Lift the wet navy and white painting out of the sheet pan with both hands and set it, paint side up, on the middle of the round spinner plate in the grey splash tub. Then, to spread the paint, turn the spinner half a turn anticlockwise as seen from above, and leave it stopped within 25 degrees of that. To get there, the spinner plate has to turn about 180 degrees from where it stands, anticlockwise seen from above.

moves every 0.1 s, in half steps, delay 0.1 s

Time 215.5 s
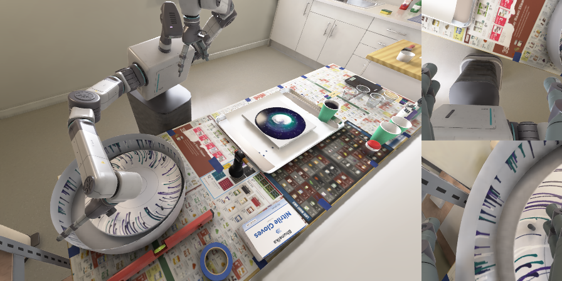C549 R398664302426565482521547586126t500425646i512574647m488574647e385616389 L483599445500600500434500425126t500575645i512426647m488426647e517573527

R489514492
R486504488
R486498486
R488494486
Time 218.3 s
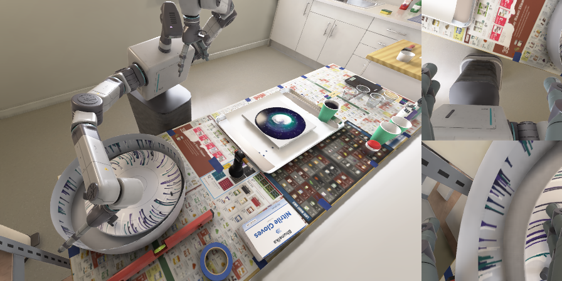C549 R401668296428563472513552584126t500425646i512574647m488574647e386618388 L483599445500600500434500425126t500575645i512426647m488426647e517573527

R570490506483474504500
R558490504486478502500
R546492501490480503500
R530494500492486501500
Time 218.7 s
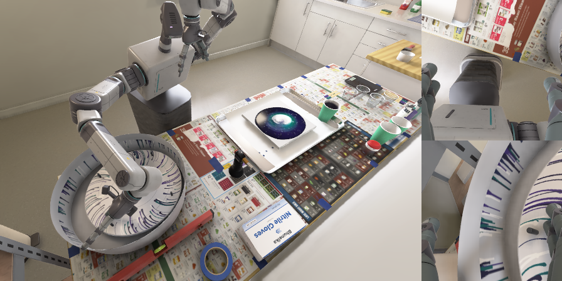C549 R415667296433557453497562579126t500425646i512574647m488574647e385617388 L483599445500600500434500425126t500575645i512426647m488426647e517573527

R518496501494492501500
R508496501
hold
hold
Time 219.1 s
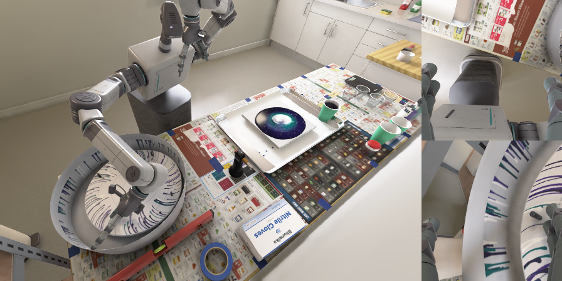C549 R420667296436554446491565575126t500425646i512574647m488574647e386616388 L483599445500600500434500425126t500575645i512426647m488426647e517573527

hold
hold
hold
R498494502
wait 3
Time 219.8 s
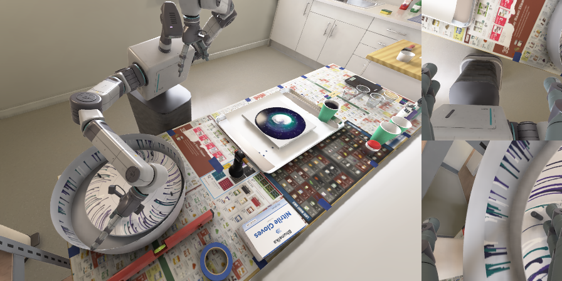C549 R419666295436554446491565576126t500425646i512574647m488574647e386616388 L483599445500600500434500425126t500575645i512426647m488426647e517573527

R498496500
R497496495
R493498489
R492498485500502500500
R488496488500504500500
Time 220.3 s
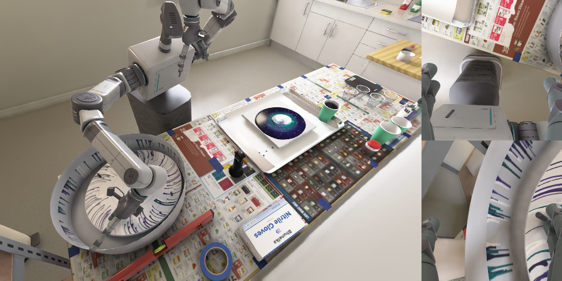C549 R418667293436554446491565576126t500425646i512574647m488574647e387617388 L483599445500600500434500425126t500575645i512426647m488426647e517573527

R486496496500508500500
R482496501500510500500m500500499
R479496503500512500500
R473496504498512500500
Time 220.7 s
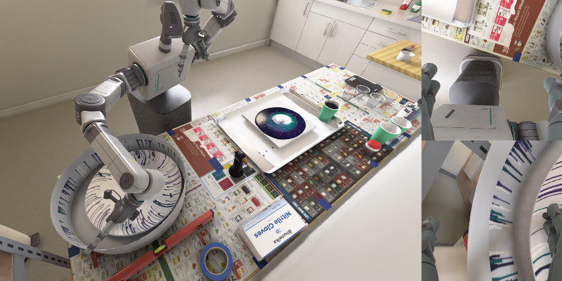C549 R415667292432555451496564576126t500425646i512575646m488574647e389618388 L483599445500600500434500425126t500575645i512426647m488426647e517573527

R471494506498514500500
R464494509500516500500i500498501
R462496511500518500500
R458496514500518500500i500497501m500499501
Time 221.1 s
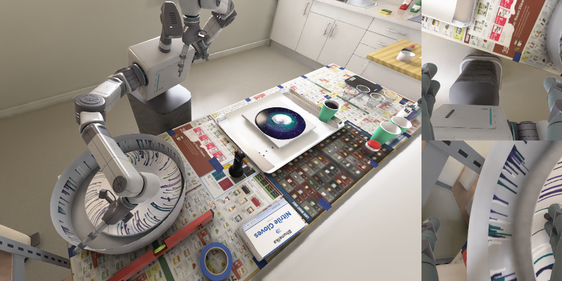C549 R409667293428555457504564576126t500425646i512576646m488575646e389618388 L483599445500600500434500425126t500575645i512426647m488426647e517573527

R455496518498518502500i500496502
R453496522498518502500m500498501
R454496524500518500500i500495502
R456496524500514500500i500494502m500497501
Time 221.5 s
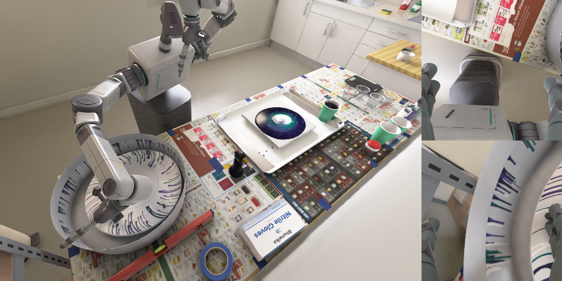C549 R400667297423555467514565575126t500425646i512577646m488576646e386619388 L483599445500600500434500425126t500575645i512426647m488426647e517573527

R462496523500510502500
R465496519498508502500i500493502
R468496514498506502500m500496502
R473496502i500492503
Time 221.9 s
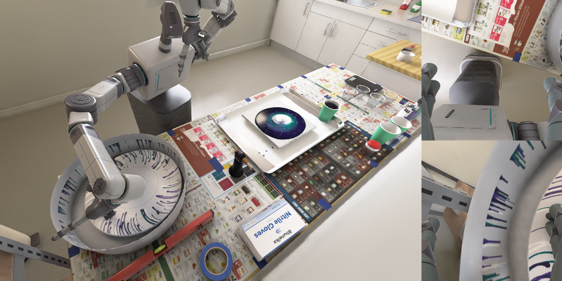C549 R394667301421555473520564574126t500425645i512577645m488576646e380619388 L483599445500600500434500425126t500575645i512426647m488426647e517573527

R477496493i500491504m500495502
R481496489
R485496492i500490504m500495502
hold
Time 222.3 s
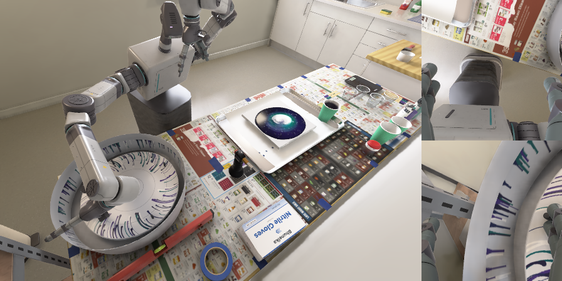C549 R390667299420555474520564574126t500425645i512574646m488574647e378619389 L483599445500600500434500425126t500575645i512426647m488426647e517574527

R496494499
hold
hold
R503496507 L505498505498500500500
R510492514m500498501 L511500508496500501500
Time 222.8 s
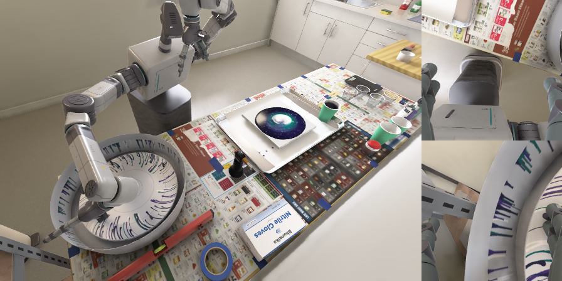C549 R389667299420555474520565574126t500425645i512574647m488573647e378619389 L483599445500600500434500425126t500575645i512426647m488426647e517573527

R517478521i500494502 L523502509494498501500
R521460523 L535504513492498503500
R516432518502500498500i500503499m500502499 L548504517490498503500
R512410514i500506498e515468508 L560506521485498504500
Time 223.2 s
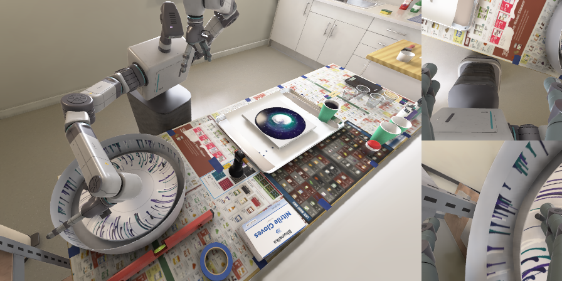C549 R392664302420554473520565574126t500425646i512567649m488571648e377618389 L488599446499600496435497424126t500575645i512426647m488426647e521574531

R526406528502500498500m500502499e519462509 L568510522483498504500
R548418547505498497500 L571510524483496506500
R572436563505498497500i500502499e531462510 L576514523483496506500
R581450570507498495500e544444514 L576512521483496506500e547526553
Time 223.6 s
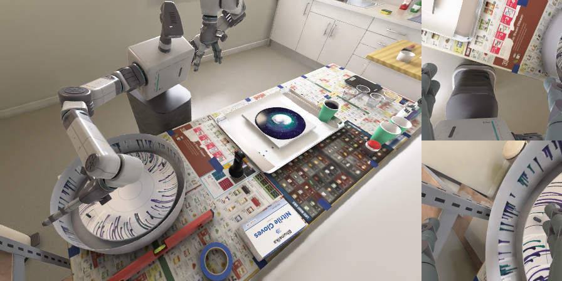C549 R398647307422557474520563575126t500425646i512573647m488573647e378611391 L501602449496599486436487424126t500575645i512426647m488426647e532578541

R584464575507498495500e553434522 L576512523483498504500
R584472577507498493500e555438524 L573510525483498504500
R586482579509498491500e557450522 L573514525483496506500
R586486577512496490500e556460520 L574514521483496506500
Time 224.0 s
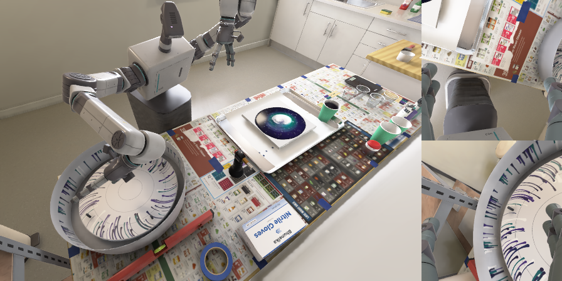C549 R418639323425561475521558579126t500425645i512574647m488573647e388596396 L518605454493596473439474425126t500575645i512426647m488426647e544585557

R588490577512496488500e554468520 L574514521483496506500
R586492575512494488500e552478516 L572514522485498504500
R584494575514494488500e552480516 L572514522485498504500
R586492579516494486500e552482516 L574514523483498504500
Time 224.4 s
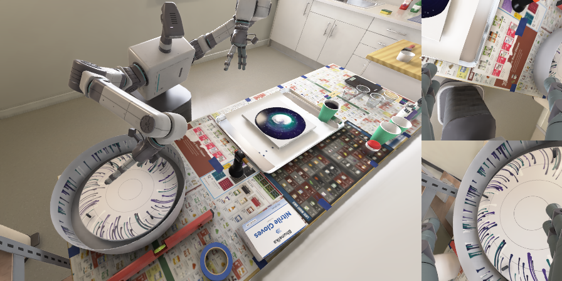C549 R434638336430568478523551583126t500425645i512574647m488573647e394591400 L532608456490592463442464427126t500575645i512426647m488426647e549591565

R586492579516494486500e553488514 L574516523483496506500
R586494579516494484500e551494511 L574518523485496506500
R584498575517492482500e547500509 L572518520485498506500
R584498575517492480500 L572518520485498504500
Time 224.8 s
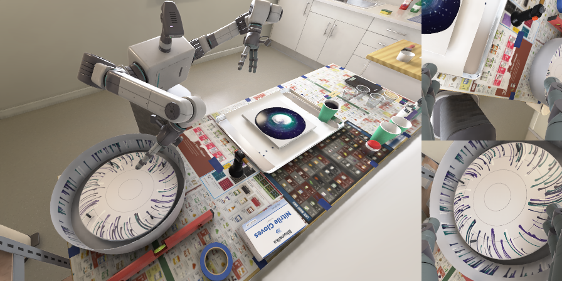C549 R452637352438576482523539589126t500425645i512574647m488573647e403587403 L547612460487587452445454431126t500575645i512426647m488426647e553599574

R582498574517490480500 L570518520485498504500
R582498576517490480500 L568518520485498504500
R582500576519488478500 L570520520485496506500
R584500577519488478500 L572522520485496506500
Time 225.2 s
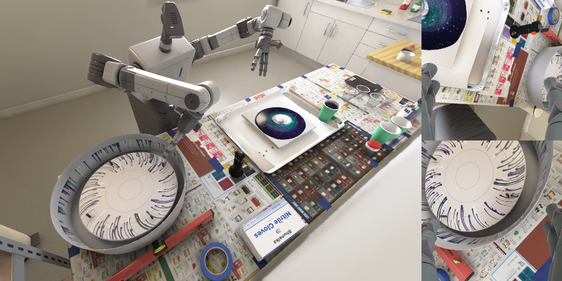C549 R470638367450586488521525594126t500425645i512574647m488573647e409587404 L562616464485581443447445435126t500575645i512426647m488426647e556608582

R583502572517488478500 L570522520485498506500
R584502575515488478500 L570524520485498504500e504530517
R583502572515488478500 L568522518485498504500
R580502574515488478500 L566522519487498504500
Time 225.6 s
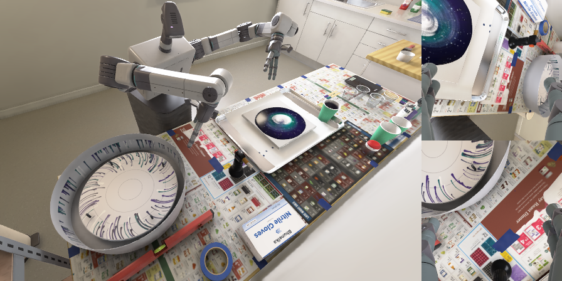C549 R491639384466594496514509599126t500425645i512574647m488573647e419589405 L579622468483573434451435441126t500575645i512426647m488426647e557616588

R580508574515488478500 L568526520487498506500
R584510575513488478500 L568528518487498506500
R583514572513488478500 L566528516485498504500
R582516574511488477500 L566530517485498504500
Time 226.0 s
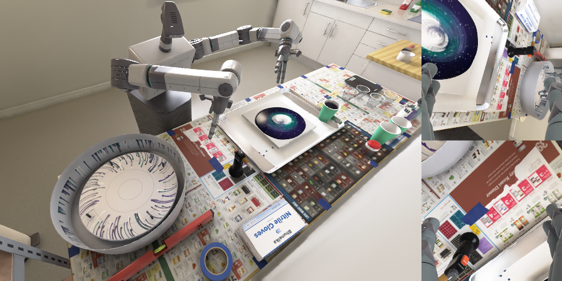C549 R507641398479598502507499600126t500425645i512574647m488573647e425592407 L591627471481567428455429446126t500575645i512426647m488426647e558621590

R577522570511488477500 L564530517487498504500
R579528572511488477500 L564532517487498506500
R579534570511488479500 L563534515487498506500
R579538570509490479500e553528522 L563538515487498504500e509522477
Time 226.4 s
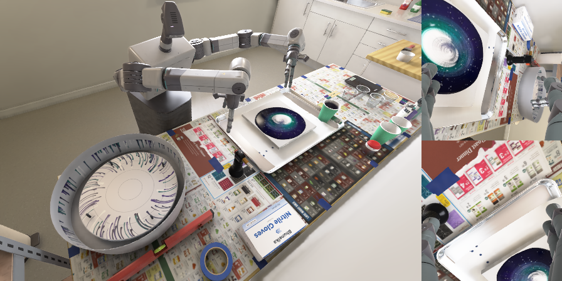C549 R525645412493599509497491600126t500425645i512574647m488573647e434596409 L606634474479559422458422453126t500575645i512426647m488426647e559627589

R575538567509490479500 L560536517487498504500
R573540569507490479500 L558536516487498504500
R573544567507490479500 L556540516487498504500
R573548567507490479500 L557544514489498505500
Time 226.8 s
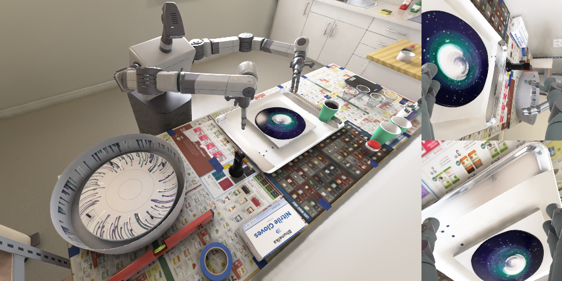C549 R542654427506599515488486598126t500425645i512574647m488573647e443601413 L619642477478550417462417460126t500575645i512426647m488426647e560632586

R568548560507490481500 L553546514489498505500
R563544557506492483500 L545542510489498505500
R550536545504494484500 L533536509492498503500
R539528538504494488500 L523526507494500501500
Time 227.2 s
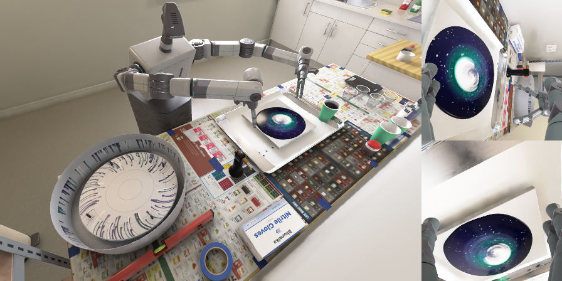C549 R557664440517596520480483596126t500425645i512574647m488573647e452609417 L631651480477543413465412466126t500575645i512426647m488426647e562638579

R525520526501496492500 L513518506496500501500
R514512516501498494500 L506510503
L500504502
R498498502 L496496499
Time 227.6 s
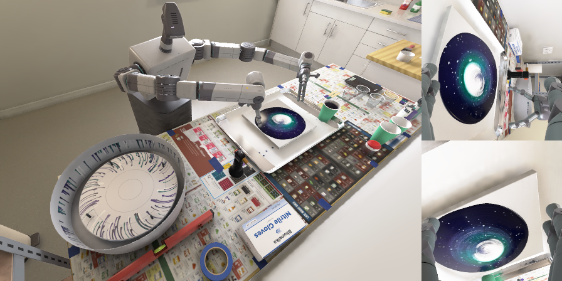C549 R564669445522595522476484596126t500425645i512574647m488573647e456613420 L635656481476539411467411469126t500575645i512426647m488426647e562641573

hold
hold
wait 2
R494498499
R494498497 L494496501
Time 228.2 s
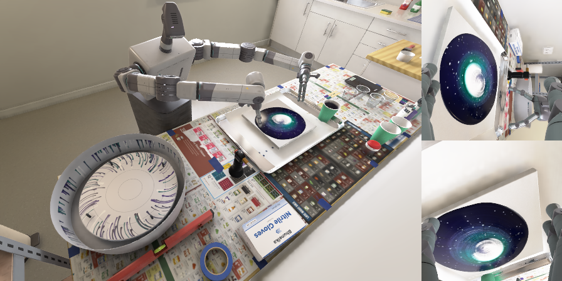C549 R564669446523595522476483596126t500425645i512574647m488573647e456613420 L636657481476540411466411469126t500575645i512426647m488426647e562641573

hold
hold
hold
R494506499 L494504501
R494516501 L492516503500502502500
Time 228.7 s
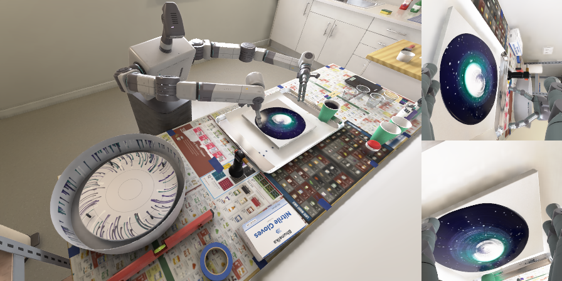C549 R564670445523595522476483596126t500425645i512574647m488573647e456614420 L636657481476540411466411469126t500575645i512426647m488426647e562641573

R496532501 L490530503500504502500
R498540502500498500500 L488540500500504502500
R500546502 L486546498
R501542504 L486542498
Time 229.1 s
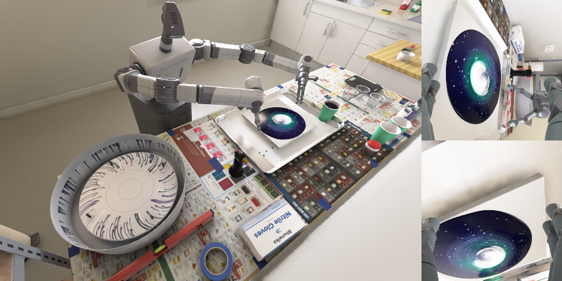C549 R564676446523595522475483595126t500425645i512574647m488573647e456616419 L635663481474539412467411470126t500575645i512426647m488426647e562644572

R503534505 L486532498
R503524507 L486522496
R505514507 L485514494
R507506507 L483508492
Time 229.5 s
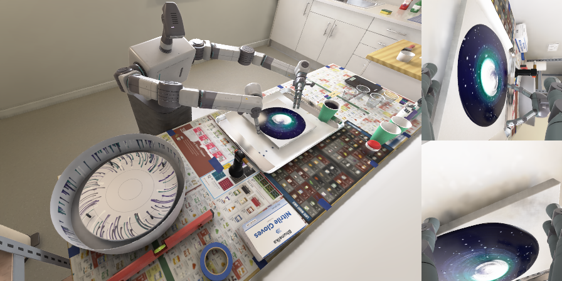C549 R565684446522595522475483595126t500425645i512574647m488573647e458620419 L633670480474539412467410470126t500575645i512426647m488426647e562647574

R511502510 L481500491
R510500512498500498500 L479496489
R510500516496500497500 L481496489
R508500513494500497500 L481496489
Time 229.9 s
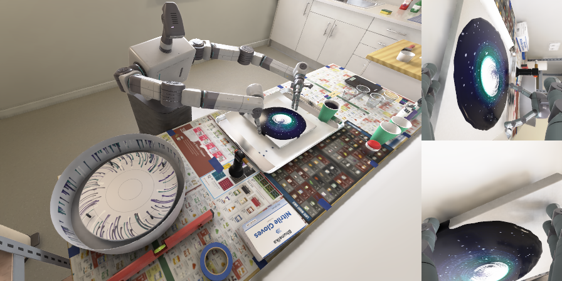C549 R568685448523595522475484595126t500424645i512574647m488573647e460622422 L630672479474539412467410470126t500575645i512426647m488426646e561648577

R510498514 L482498487
R508496511t500505502 L484500488m500505502
R507496511 L483500490m500508504
R503494510t500509504 L485500490m500511505
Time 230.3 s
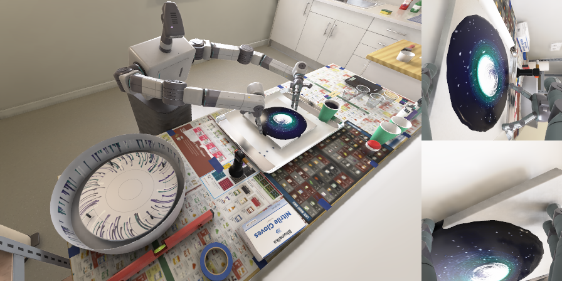C549 R569686449523595519477486596126t500419643i512574646m488573647e462622424 L629671478475540412465411469126t500575645i512426647m488419643e561647578

R501488510t500510504 L487496492m500513506
R501482508t500511505 L487490492m500515506
R501476508t500512506 L487480492m500517507
R499470508t500513506 L487472490m500520508e503492482
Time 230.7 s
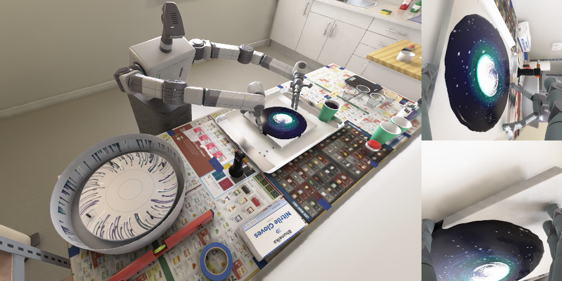C549 R570685450523595519477486596126t500420643i512575646m488573647e462621425 L629671478475541412465412468126t500575645i512426647m488417642e561647579

R499462508t500513505 L487462490m500523509
R499458508 L485458490m500526510
R499462508t500511504 L485462490m500528510
R499468510t500511503 L485468490m500531511
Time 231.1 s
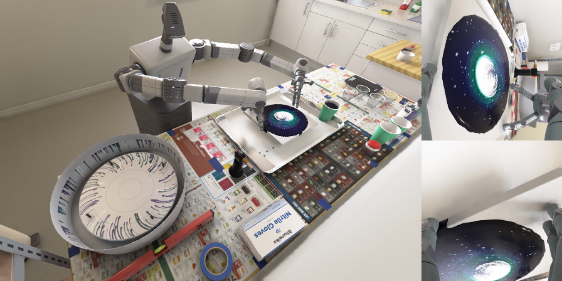C549 R570678449523595519478487597126t500425646i512575646m488573647e462618425 L629665478475541412465412468126t500575645i512426647m488415641e562643579

R501474508 L485474490m500533511
R501480508 L485480490m500534511
Rt500510503 L486484488m500535510
Lm500535510
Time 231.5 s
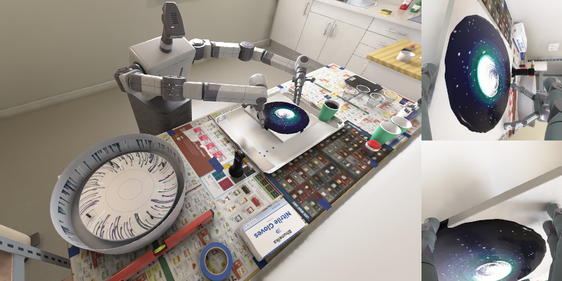C549 R570675449523595519478487597126t500425645i512575646m488573647e461617426 L629662478475542412465412468126t500575645i512426647m488418643e562642579

Lm500536510
Rt500511504 Lm500536509
Lm500536509
Ri500499501
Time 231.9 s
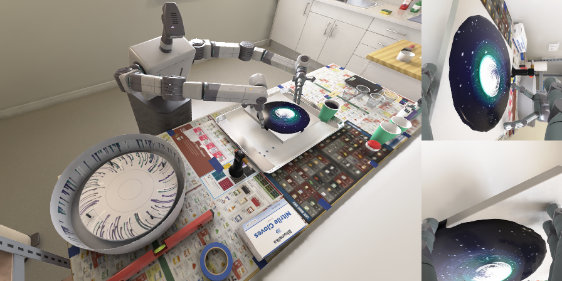C549 R570675449523595518478487597126t500424645i512574646m488573647e461617425 L630661478476542412465412468126t500575646i512426647m488423645e562642579

Rt500513505 L482494485m500535508
Lm500535508
Rt500514505
Rt500515505 Lm500535508
Lm500535507
Le502522472
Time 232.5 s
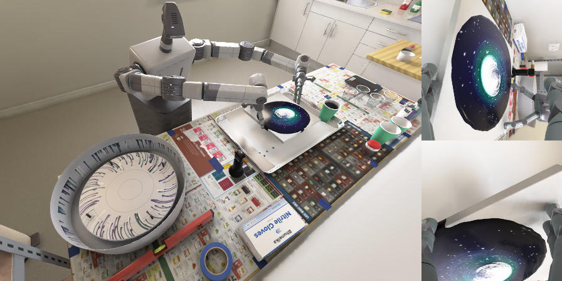C549 R570675449523596518479487597126t500423644i512574647m488573647e461617425 L630661478476542413465412468126t500575646i512426647m488425646e562642579

Rt500515506i500500499 Lm500535507e500532470
Rt500516506 Le501534468
Le503534468
hold
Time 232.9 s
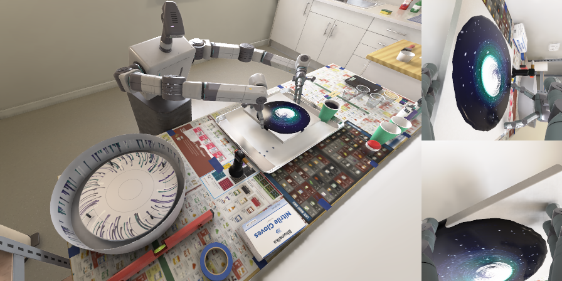C549 R570675449523596518479487597126t500423645i512574647m488573647e461617426 L630661478476542413464412467126t500575646i512426647m488426647e561645578

Rt500516505 Le501530468
R498486514 L478488483
R494480511 L475484480
R489470507 L467472477
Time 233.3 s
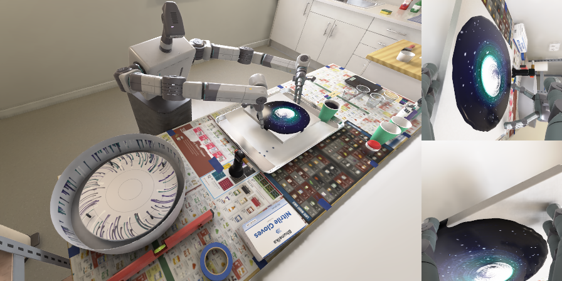C549 R569675449523596518479487597126t500425646i512574646m488573647e461616425 L630661478476542413464412467126t500575646i512426647m488426647e561648577

R480460499t500515504 L460460472
R467450493i500500501e480476483 L444448466493500507500m500534507
R454442485501488496500 L433442460
R437436477501486496500 L416436454493500507500
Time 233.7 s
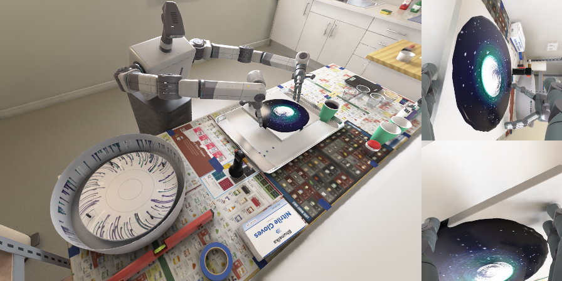C549 R564668445523596518479487597126t500426646i512575646m488573647e454609419 L624654476477542413465413467126t500575646i512426647m488426647e561646582

R423434471 L400436447493500507500
R408440465502486498500t500514504i500499500 L385440443493498507500
R402448462502486498500 L377446442493498507500
R397456459502486498500 L373456442
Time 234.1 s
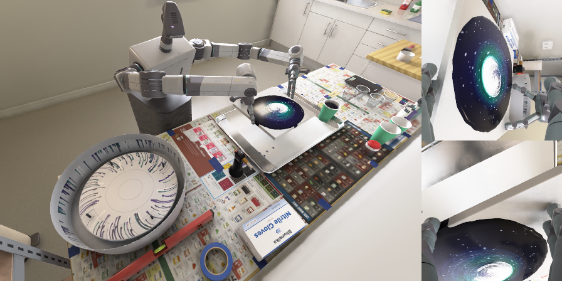C549 R550658438523595518477487597126t500426646i512575647m488573647e442603411 L610644469478542412465413466126t500575646i512426647m488426647e560645588

R395464459500484498500t500513504 L371464443493500509500m500533507
R392472460e411496457 L370472445
R392476460500486498500e405502460 L368476447490500511500
R389480460502486498500e402510464 L364482446
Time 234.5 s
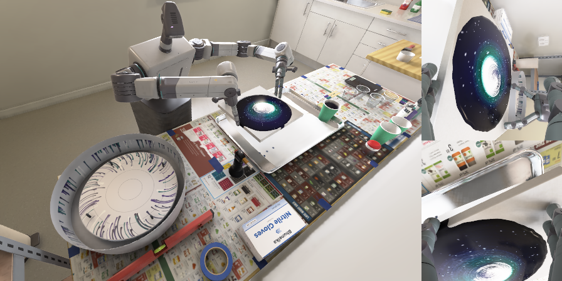C549 R528652428523596519474487596126t500426645i512574647m488573647e421600400 L587638460479542412466412466126t500575646i512426647m488426647e559644592

R389486460502484498500e402518468 L364486446493500509500
R391490458 L367490443493500509500
R391490456500486498500 L367488443491500509500
R391492454500484498500t500513505 L367492443491500509500e512492461
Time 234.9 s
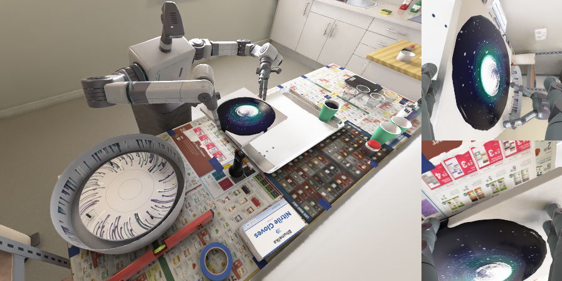C549 R505650418522595520472486595126t500425645i512574647m488573647e398602393 L564636452480541411468411467126t500575646i512426647m488426647e559642592

R394492453500484498500 L369490441491498509500
R394492449500484498500 L369490439
R398490449e419532505 L374490438493500509500
R401490445500486500500 L376492436492500511500
